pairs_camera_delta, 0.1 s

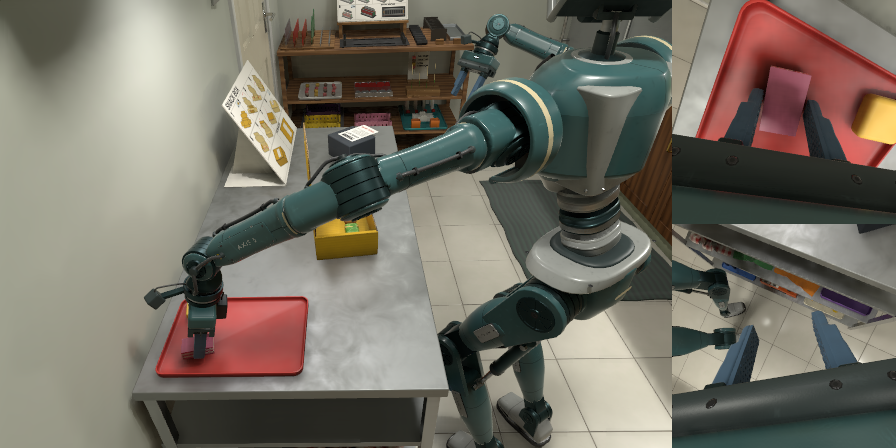R 386 -394 1404, -42 88 21, -59 -44 68, 55. L -268 232 909, -20 83 53, -22 -56 80, 42. Base. Camera 1533, -4 -81 -58

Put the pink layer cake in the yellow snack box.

L: position x=+0 y=+0 z=+0 rotation rx=+0.0 ry=+0.0 rz=+0.1 grip=-3 | base forward=+0 left=+0 turn_left=+0.0
